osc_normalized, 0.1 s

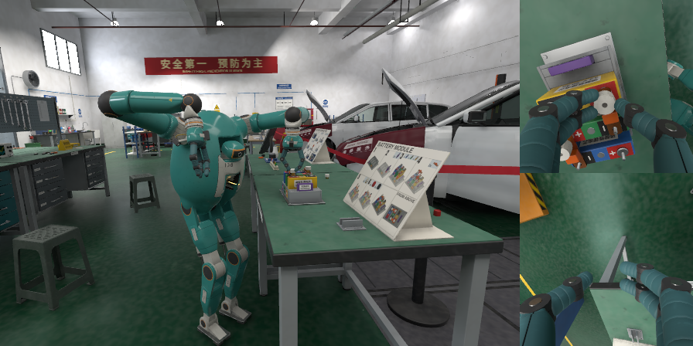R 395 -449 205, 28 -16 -95, -46 84 -28, 31, tips 0 -25 146, 12 24 147, -12 24 147. L 472 26 149, -1 0 -100, -93 -37 1, 18, tips 0 18 145, 12 -17 146, -12 -17 146. Base. Camera 1101 -1073 378, -58 79 -19, 81 59 -3

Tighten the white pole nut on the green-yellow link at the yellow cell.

[0.000, 0.000, 0.000, 0.000, 0.000, 0.000, 0.50, 0.000, 0.000, 0.000, 0.000, 0.000, 0.000, 0.000, 0.000, 0.000, 0.001, 0.003, 0.002, -0.006, -0.001, -0.353, 0.96, 0.000, 0.000, 0.000, 0.000, 0.000, 0.000, 0.000, 0.000, 0.000, 0.000, 0.000, 0.000]
